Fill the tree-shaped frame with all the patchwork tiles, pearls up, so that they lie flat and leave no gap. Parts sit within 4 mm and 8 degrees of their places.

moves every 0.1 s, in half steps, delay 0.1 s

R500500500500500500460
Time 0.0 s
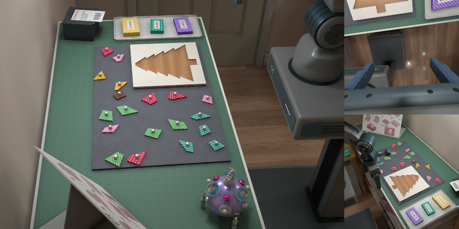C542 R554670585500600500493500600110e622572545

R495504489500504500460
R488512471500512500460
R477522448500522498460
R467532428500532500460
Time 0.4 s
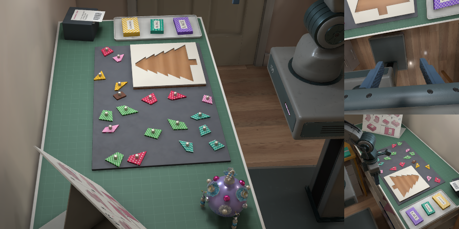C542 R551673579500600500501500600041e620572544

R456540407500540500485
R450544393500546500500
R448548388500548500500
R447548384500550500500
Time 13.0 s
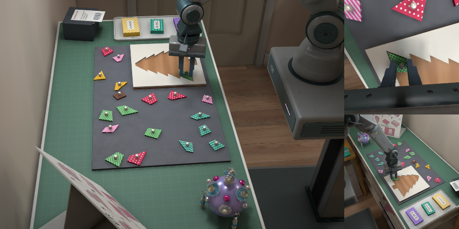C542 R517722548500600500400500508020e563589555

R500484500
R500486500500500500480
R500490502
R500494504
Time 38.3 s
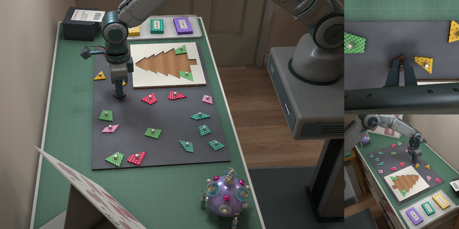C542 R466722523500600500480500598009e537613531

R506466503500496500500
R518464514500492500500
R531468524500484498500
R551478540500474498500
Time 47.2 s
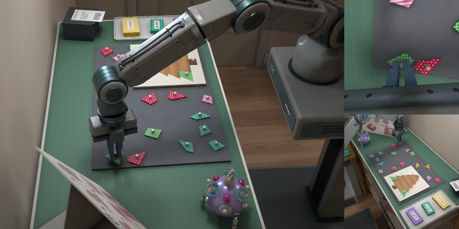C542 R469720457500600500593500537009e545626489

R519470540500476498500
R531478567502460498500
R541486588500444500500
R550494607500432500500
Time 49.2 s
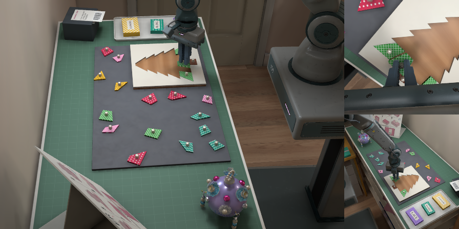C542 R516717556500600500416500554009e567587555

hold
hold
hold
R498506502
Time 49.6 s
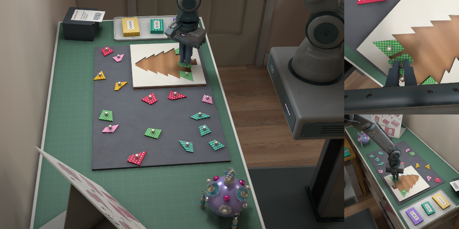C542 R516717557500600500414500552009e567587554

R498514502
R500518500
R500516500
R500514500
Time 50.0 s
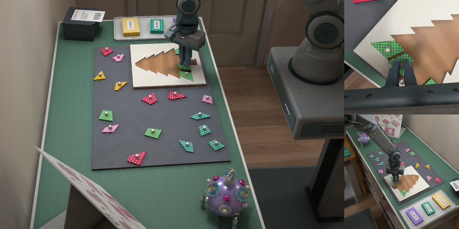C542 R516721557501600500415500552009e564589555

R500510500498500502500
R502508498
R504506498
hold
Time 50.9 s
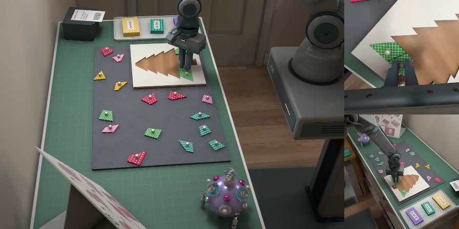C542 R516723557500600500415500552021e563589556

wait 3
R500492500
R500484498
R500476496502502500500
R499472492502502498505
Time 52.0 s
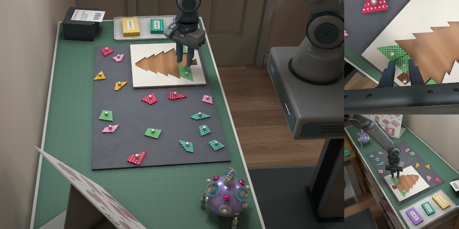C542 R513715548500600500417500556026e567586550

R466498393500514500500
R463500384500516500500
R460500378500516500500
R460500376500516500500
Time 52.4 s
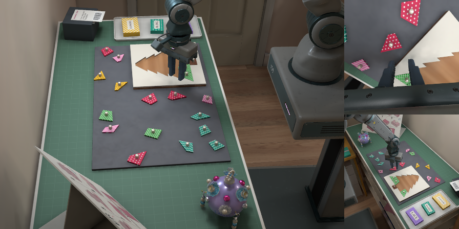C542 R507714527500600501423500564026e561589537

R460500378500516500500
R463500380498516500500
R465502383498514502500
R468506393500514502500
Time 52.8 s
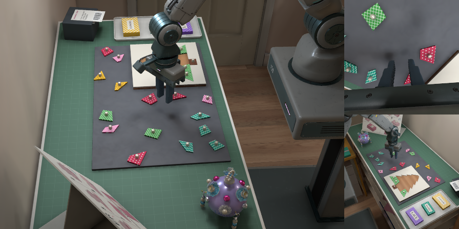C542 R498714500500600500431500573026e555595524

R473510415500512500500
R480512440498508500500
R488512465498504500500
R494510483
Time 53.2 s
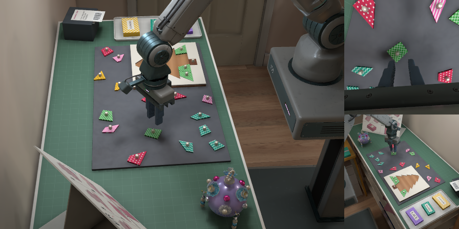C542 R493717483501600500437500578026e551601515

R497506492
R500502498500500502500
hold
hold
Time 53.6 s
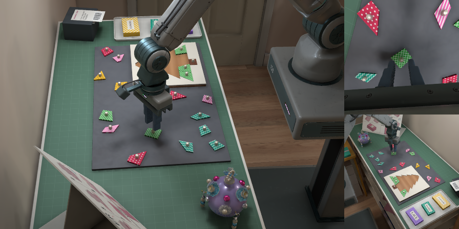C542 R492718482500600500437500578026e551601514

R500512502
R500524502
R502528500
R500524500
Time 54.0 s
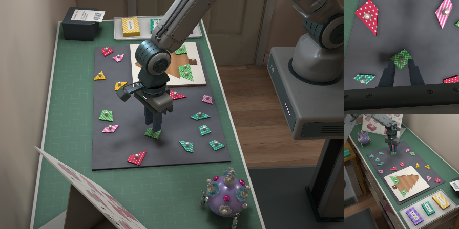C542 R493722482500600500437500578026e549603514

R500518502
R500510500
R500504500
hold
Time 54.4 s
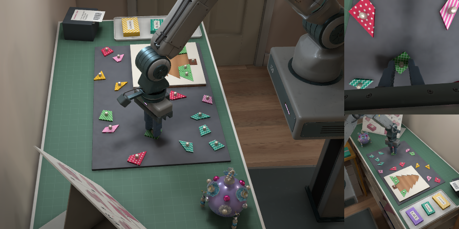C542 R493724482500600500437500578026e548605513

R500500500500500500482
hold
hold
R500500500500500500497
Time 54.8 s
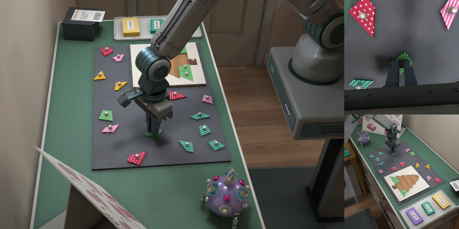C542 R493724482500600500437500578009e548605513

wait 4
R500490502
R500480502
R500470502
R503464508
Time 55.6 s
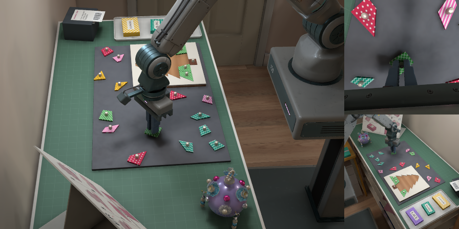C542 R493721482500600500437500578009e550603514

R505464524500498498500
R509470543500494498500
R515480569500490500500
R522488592500486500500
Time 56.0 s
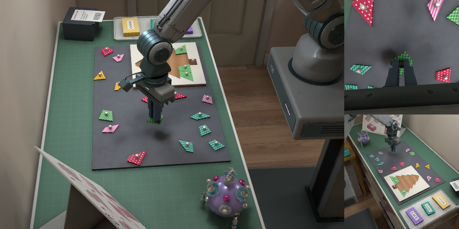C542 R495714491500600500434500575009e554597520

R524494612500484500500
R528498624500484498500
R528500627500482498500
R528500629500482500500
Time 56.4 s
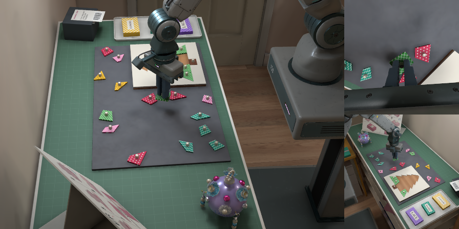C542 R500714517500600500425500566009e558591535

R530500629500482500500
R530500627500482500500
R528500627500482500500
R526500628500482500500
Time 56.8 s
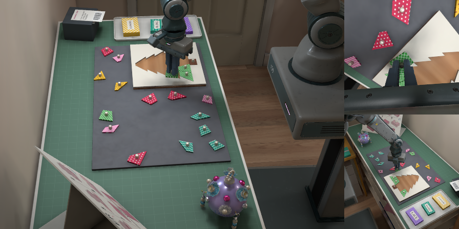C542 R507714544500600500417500556009e564588549

R527502620502482500500
R526506608502484500500
R519510586500488500500
R514514565500492498500
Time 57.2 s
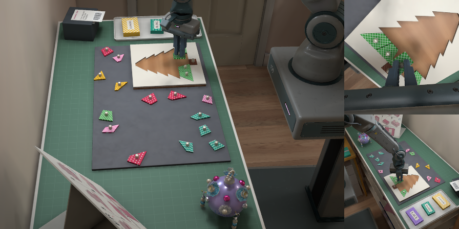C542 R512715568500600500411500546009e568588561

R507512539502494500500
R502510520502496500500
R503506508
hold
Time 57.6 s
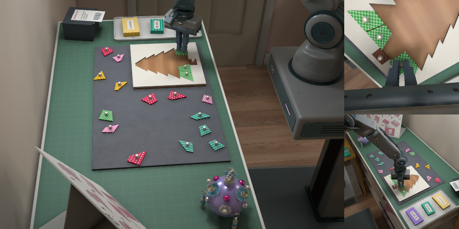C542 R514717574500600500410500543009e567589564

hold
hold
R500506500
R500512500
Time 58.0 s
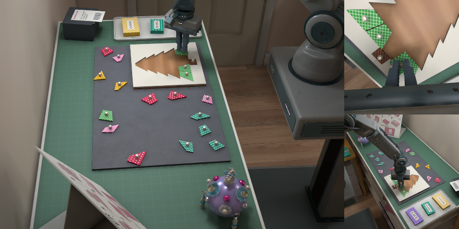C542 R514718574500600500410500543009e567590564

R500516498
R500516498
R500514500
R500512502
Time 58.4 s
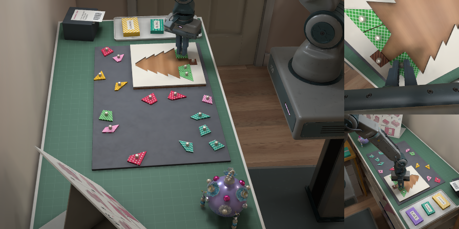C542 R514721573500600500410500543009e565591565

R502508504
R502506504
hold
hold
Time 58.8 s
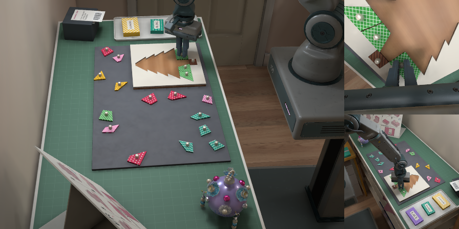C542 R514723574500600500410500543009e564592565

hold
R500500500498500502511
hold
R500500500500500500500
hold
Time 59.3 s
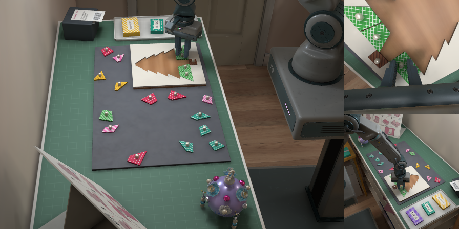C542 R514723574499600500410500543020e564592566

R500500500
hold
hold
hold
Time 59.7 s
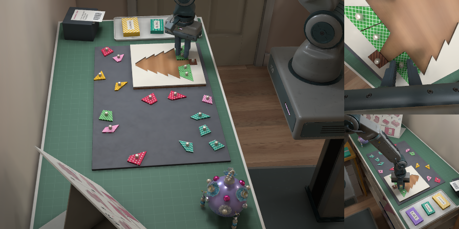C542 R514723574500600500410500543020e564592566

R500492500
R500484500
R500476498
R495474493500500500505
R485474480
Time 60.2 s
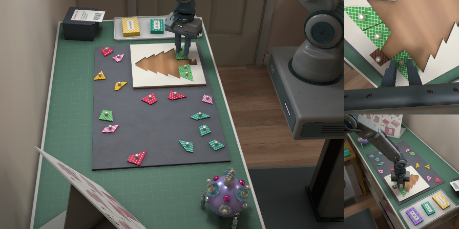C542 R514719574500600500410500543021e567590564

R473476465
R459484445
R444492426
R432498408
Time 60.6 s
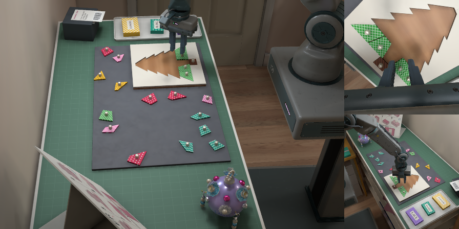C542 R507714565500600500410500543025e564590559

R425500399
R422500395
R422500395
R424500395
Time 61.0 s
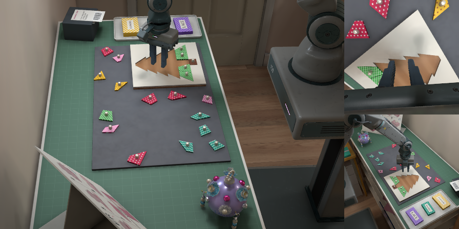C542 R491714543500600500410500543025e553596549

R424500395
R422500395
R422502395
R427504400
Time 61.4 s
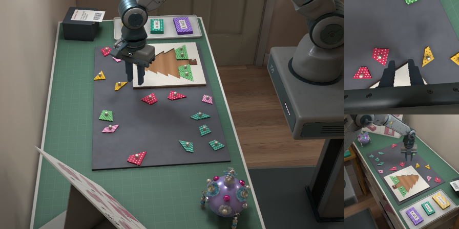C542 R474714520500600500410501543025e542607537

R434506411
R447510430
R461514446
R476512467500500502500
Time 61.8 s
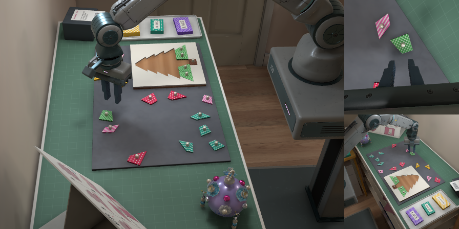C542 R461716502501600500410501543025e534619528

R488508483
R495504495
hold
hold
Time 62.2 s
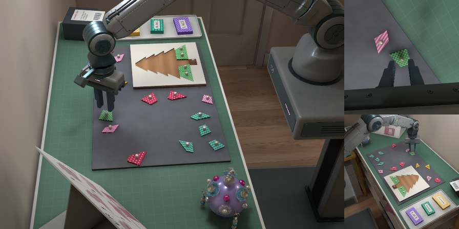C542 R458718499500600500410500543025e533621526

hold
R500512502
R500526502
R500530502
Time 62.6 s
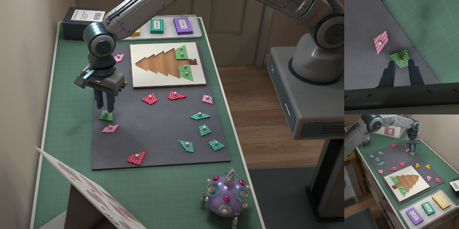C542 R458720499500600500410500543025e532622526

R502522500
R502516500
R500512500
hold
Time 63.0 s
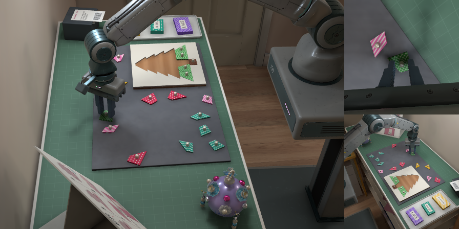C542 R458724499500600500410500543025e531624526

hold
R500498500500500500482
hold
hold
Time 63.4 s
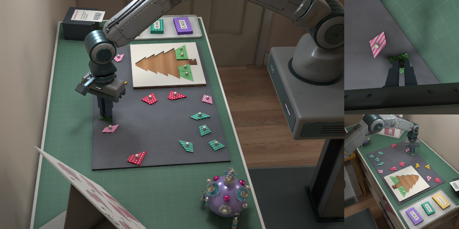C542 R458724499500600500410500543009e531624526

hold
R500500500500500500497
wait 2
R500490500
R502480500
R502470502
R505464505500502500500
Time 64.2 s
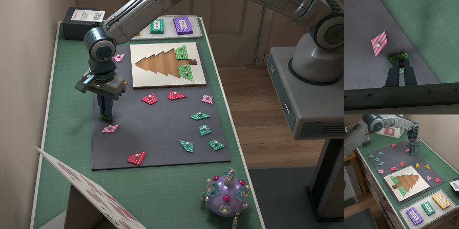C542 R458720499500600500410500543009e532622526

R514464518500510500500
R526470531500518500500
R541478551500528500500
R555488566500536500500
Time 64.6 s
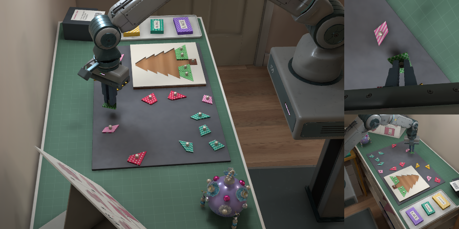C542 R464714506500600500416500554009e538613530

R567494582500544500500
R574498590500550500500
R576498593500552498500
R578498593500550498500
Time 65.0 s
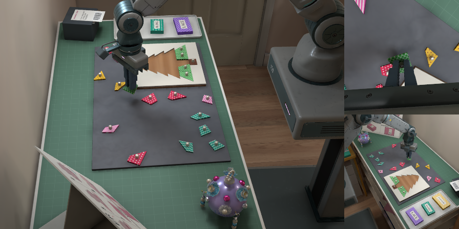C542 R481714527500600500444500583009e548600536

R576500593500550500500
R576500593500552500500
R578500593500552500500
R576500591500550498500
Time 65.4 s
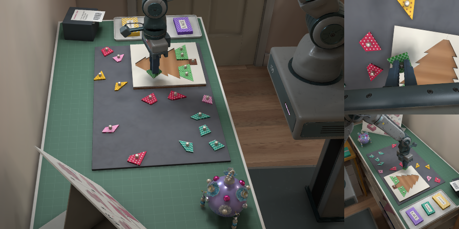C542 R498714547499600500480500598009e558592543

R573502586500548498500
R564506579500544500500
R552510562502534500500
R538512546502526498500
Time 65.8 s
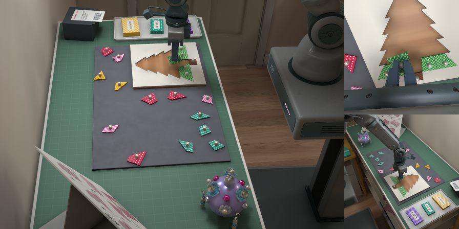C542 R510715561499600500507500600009e564588548

R524512529500516498500
R512510515500508500500
R505506505
hold
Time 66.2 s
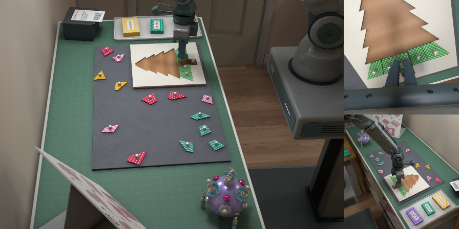C542 R513717565500600500515500599009e564588549

hold
hold
R500506502
R500514502
R500518500
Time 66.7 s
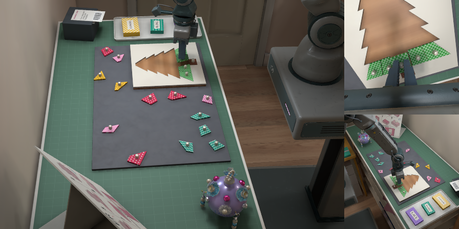C542 R514719565500600500515500599009e563589550

R500516500
R500514500
R502512500
R504508501
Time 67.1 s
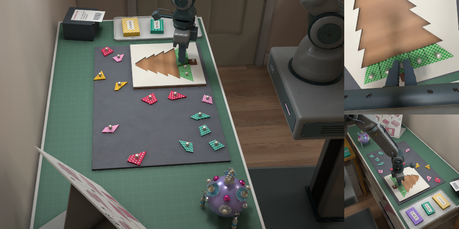C542 R514722565500600500515500599009e561590550

R506504501
R506502501
hold
hold
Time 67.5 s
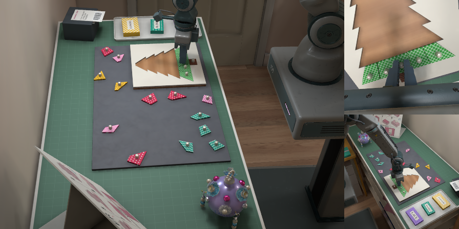C542 R514722565500600500515500599009e561590550

R500500500500500500512
hold
hold
hold
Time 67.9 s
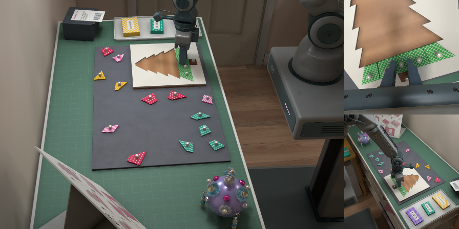C542 R514722565500600500515500599021e561590550

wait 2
R500494500
R502486500500500498500
R502476498
R499472494500498500505
R496474480
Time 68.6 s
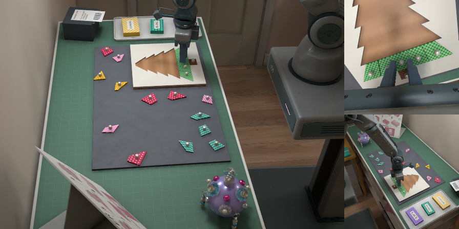C542 R515719565500600500515500599022e564588549

R494478465500496500500
R493484442500492500500
R491490425500490500500
R486496407500488500500
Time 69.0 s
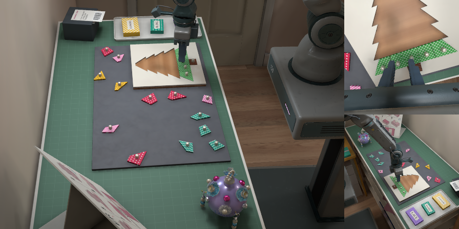C542 R513715555500600500510500599026e566586543

R483500399500488500500
R485504399500488500500
R489508409500490500500
R489510427498492500500
